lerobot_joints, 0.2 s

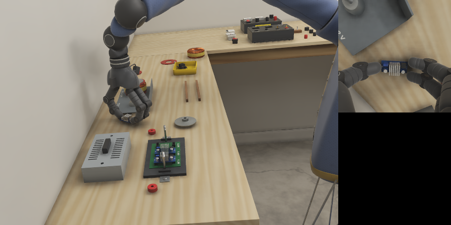R joints 126 -14 -112 77 -66 41 8, 697 340 12, 0 0 -100, -100 8 0, 50, tips 0 -38 162, 15 35 162, -15 35 162. Torso joints 446. Camera -3 1180 494, 50 -77 -40, -86 -51 -9
{"j1.pos": 126.0, "j2.pos": -14.3, "j3.pos": -112.4, "j4.pos": 76.9, "j5.pos": -66.1, "j6.pos": 40.8, "j7.pos": 7.6, "grip.pos": 33, "thumb_x.pos": 0.0, "thumb_y.pos": -37.5, "thumb_z.pos": 161.8, "index_x.pos": 15.2, "index_y.pos": 34.9, "index_z.pos": 162.3, "middle_x.pos": -15.2, "middle_y.pos": 35.3, "middle_z.pos": 162.1, "t1.pos": 445.6}

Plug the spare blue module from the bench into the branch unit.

{"j1.pos": 125.8, "j2.pos": -14.3, "j3.pos": -112.4, "j4.pos": 77.0, "j5.pos": -66.0, "j6.pos": 40.5, "j7.pos": 7.8, "grip.pos": 29, "thumb_x.pos": 0.0, "thumb_y.pos": -34.3, "thumb_z.pos": 158.4, "index_x.pos": 15.2, "index_y.pos": 31.2, "index_z.pos": 160.0, "middle_x.pos": -15.2, "middle_y.pos": 31.0, "middle_z.pos": 159.8, "t1.pos": 445.6}
